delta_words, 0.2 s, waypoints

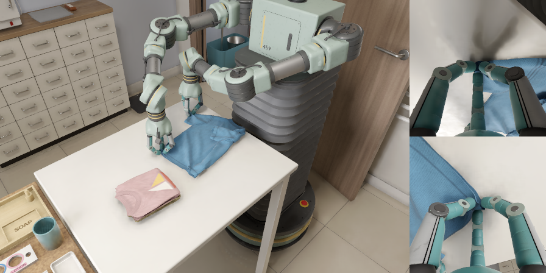R -161 787 856, 2 100 -1, -92 3 40, 12, tips 0 -13 146, 13 7 147, -13 7 147. L -64 786 1091, -4 100 -4, 98 4 20, 7, tips 0 11 146, 10 -6 147, -10 -6 147. Base. Camera 1642, 0 65 76, 100 0 0

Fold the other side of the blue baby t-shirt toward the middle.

R left 1 down 2 tipaway 0 close 9t500504501i495498500m505498500 L down 1 tipaway 0 close 7t500496501i495502500m505503500 B500500500
